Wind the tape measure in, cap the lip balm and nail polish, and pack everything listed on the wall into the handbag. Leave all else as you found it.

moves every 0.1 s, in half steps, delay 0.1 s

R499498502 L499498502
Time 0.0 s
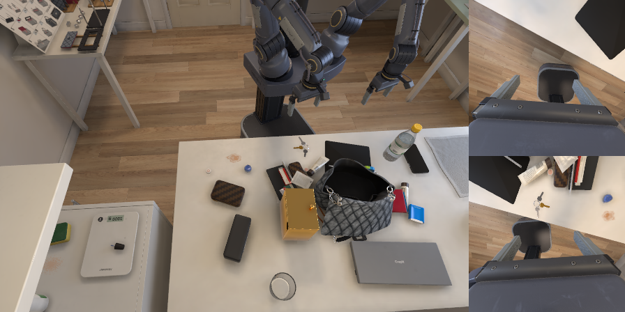C558 R565696430500600500409500459110e519597478 L653715462500600500409500459110e659603519

R499494502493500496500 L497488505495500497500
R498486503480500490500 L493468508487500495500
R494474506465500484500 L489444514477500488500
R491466507454500480500 L486422520469500486500
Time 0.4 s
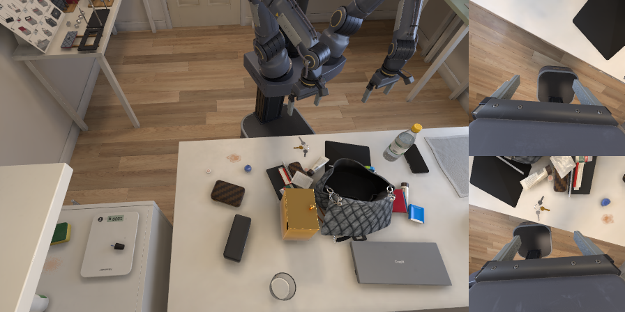C558 R565693430506599487409500459110e514596486 L652709463504600491409500459110e657599527

R492468505454500480500 L482412522464500483500
R497474505464500483500 L482410522464500483500
R499484502478500489500 L485424517469500486500
L491446511478500489500
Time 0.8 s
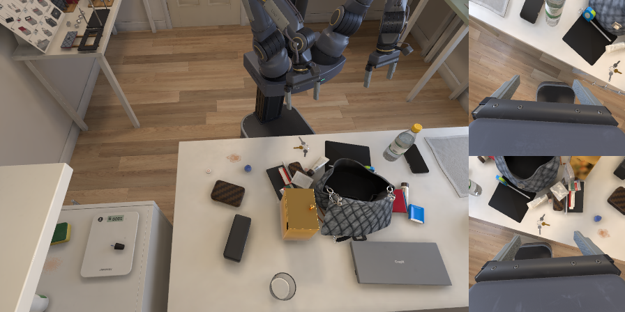C558 R564688431517591462409500459110e505596500 L649692467515593466409500459110e653595552

R500498500 L496468507487500495500
hold
hold
hold
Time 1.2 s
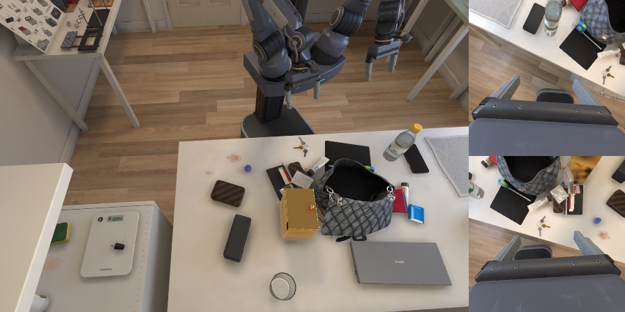C558 R564688430517591461409500459110e505597501 L648688468517591461409500459110e653596557

hold
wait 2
R499498502 L498498503
hold
hold
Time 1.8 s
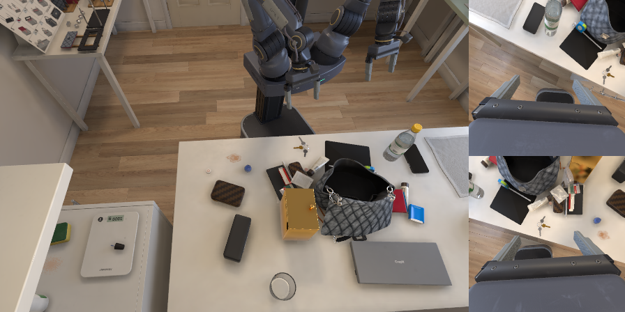C558 R564688430517591461409500459110e504597501 L648688468517591461409500459110e653596557

hold
B501501499
B508504490
B521509475
R501500498 B535514457
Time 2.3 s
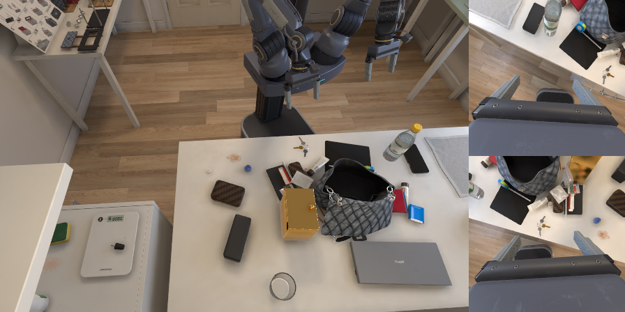C558 R563687430517590461408500461110e506597500 L648687466516590461408500461110e657596552

B547519444
B553521436
B557522432
B555521435
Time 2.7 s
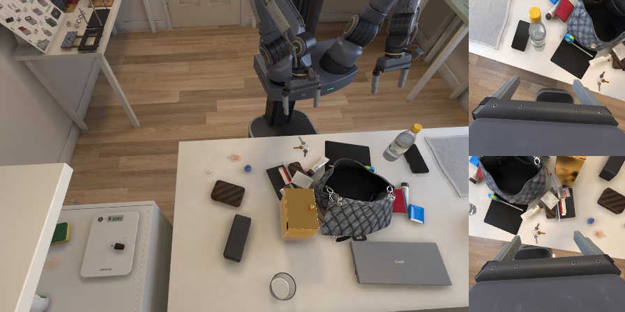C558 R560688417510591459403500477110e516597497 L650688439509591459403500477110e673596521

B552520438
B541517449
B529512464
B515506482
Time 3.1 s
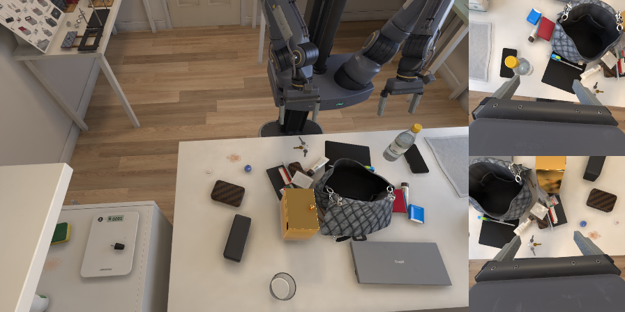C558 R555688406503591458400500493110e523597493 L647688412503591458400500493110e683596493

hold
hold
hold
hold
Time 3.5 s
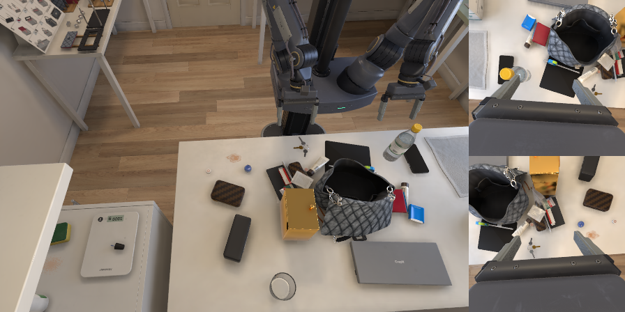C558 R554687406502591458400500495110e524597492 L646687410502591458400500495110e683596491

hold
hold
hold
R517514499507512497460 L499504495500514500460
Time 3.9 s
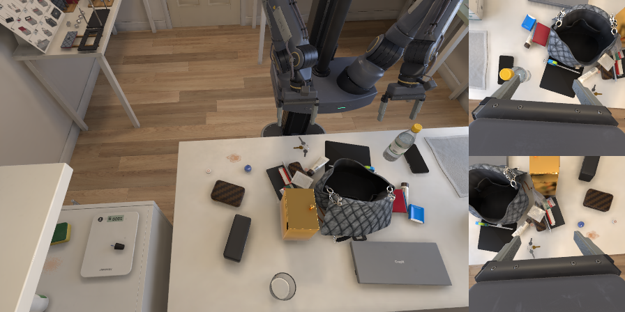C558 R554688405502591458400500495110e524597492 L646688410502591458400500495110e683596491

R536532491513524494460 L496510488503530499460
R557552483520538491460 L494520478505548499460
R573564479524548487500 L493526473505564499460
R581570478525552482500 L493534468507572497460
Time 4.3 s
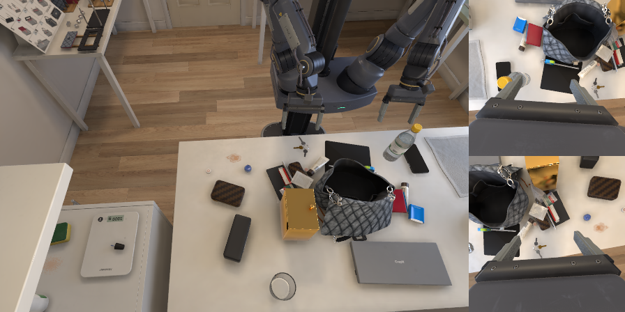C558 R562696402499595468401505516103e529596471 L645691406492592461402500521084e682595486

R582570479524554479460 L492540467507576497460
R581574481521554477465 L489544468506580494460
R580576480519554476500 L489546468504582493471
R564576482515544479500 L489546468504582493500e520534407
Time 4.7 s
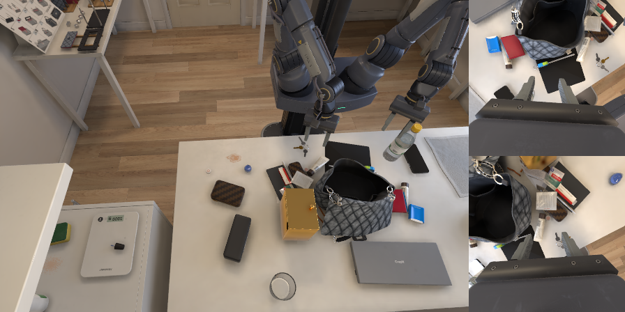C558 R580711397504599483416512553047e540601448 L643700399477594475427500569034e681598470

R547578488511532486500 L490546466503584495500
R524580495505518491500 L492546467501582494500
R509578501 L491548469502580492500
R501568503 L490556473501572491500
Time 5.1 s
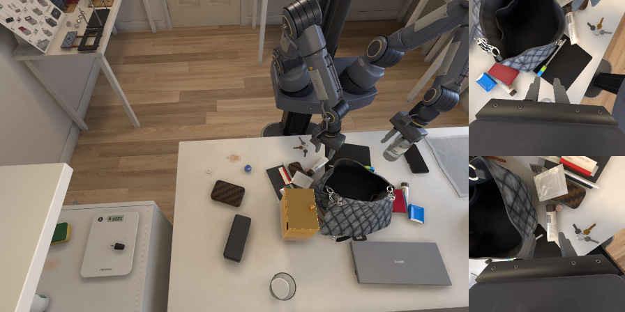C558 R588728394510599489430515570046e549609434 L641710392471596493478500598027e685608450

R499550502 L493566477499556495500
R499528502 L497576486499536497500
L499578495501516498500
L499568502
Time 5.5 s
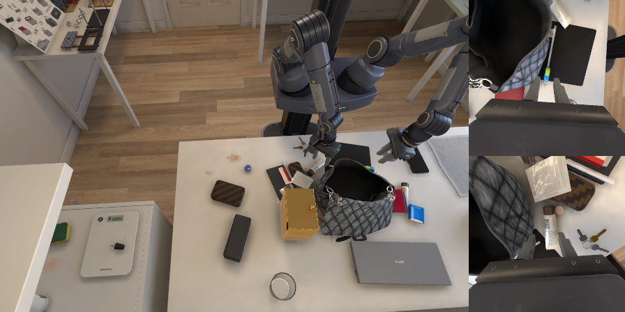C558 R588738394511599489430515570046e552613429 L640725387474596504514500599027e685619436

L499550502498500499500
L499528502
hold
L502500501
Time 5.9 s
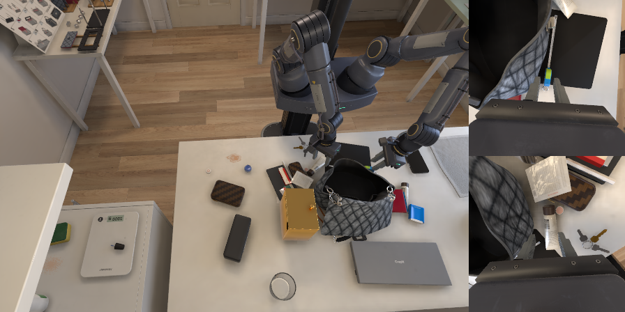C558 R588737394511599489430516570046e552612430 L640734387474597504515500599027e685622433

hold
R499502502 L499500502
R499516502 L498516503500502500500
R496534502 L500536504500504500500
